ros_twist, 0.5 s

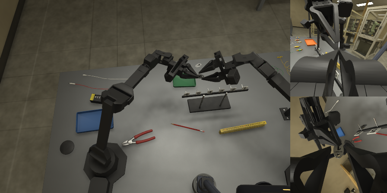R 415 40 287, -15 87 -47, -37 -49 -79, 31. L 419 68 269, -47 -88 -7, -88 46 14, 0. Camera -143 178 1094, 47 11 -87, 11 -99 -7

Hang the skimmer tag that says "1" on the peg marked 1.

right_twist: {linear: {x: -0.001, y: 0.008, z: -0.004}, angular: {x: 0.00, y: 0.00, z: 0.04}}
right_gripper: {position: 0.025}
left_twist: {linear: {x: -0.001, y: 0.000, z: 0.000}, angular: {x: 0.00, y: 0.00, z: 0.00}}
left_gripper: {position: 0.000}
